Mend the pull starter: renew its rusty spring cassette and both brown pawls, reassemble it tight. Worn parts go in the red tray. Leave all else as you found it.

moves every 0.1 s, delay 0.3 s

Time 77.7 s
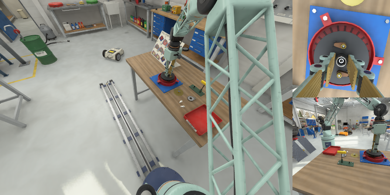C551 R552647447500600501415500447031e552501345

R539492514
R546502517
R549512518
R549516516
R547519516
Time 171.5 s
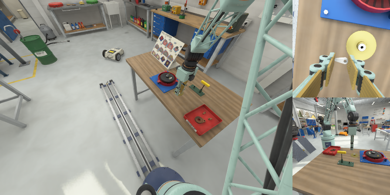C551 R567652396500600499583500555032e561476322

R481488552502501500500
R481489552
R481491553502501501500
R482493553502501501500
R481494554
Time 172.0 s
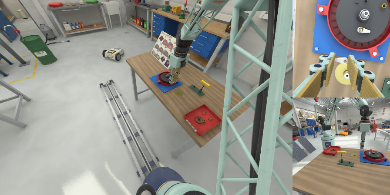C551 R558645420501600498584500554032e555483330

R481497552503501500500
R485503541
R490508529
R495507515
hold
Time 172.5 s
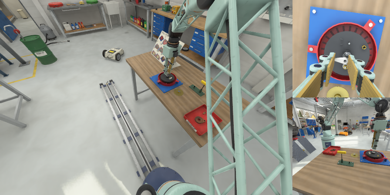C551 R548641446501600498585500552032e550498343

hold
hold
R499506502500501500500
R499510504
R499513504499501500500
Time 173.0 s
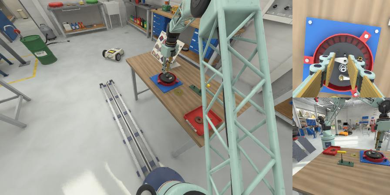C551 R546643452500600501585499552032e548504347

R499512503500501500500
R499511502
R500511500
R500511500
R500509500
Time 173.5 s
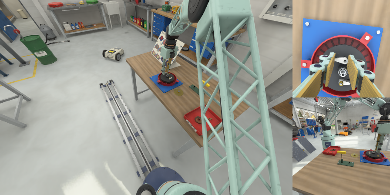C551 R545649453500600500586500551032e548508349

R500508500
R500505500
R500503500
hold
hold
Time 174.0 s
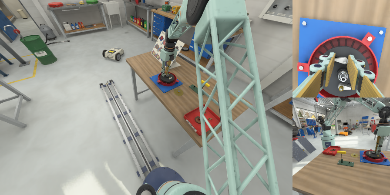C551 R545653453500600500586500551032e548509351

hold
R501501500500500500510
hold
hold
hold
hold
